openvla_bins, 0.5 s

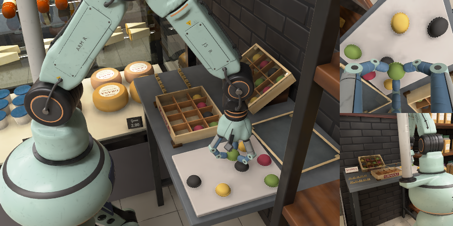R 180 122 944, 7 79 61, -66 -42 62, 34, tips 0 -26 132, 21 12 132, -22 12 133. Base. Camera 732, -7 -79 -61

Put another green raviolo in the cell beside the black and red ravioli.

91 80 194 129 140 137 34 128 129 128 127 127 127 129 127 127 128 128 128
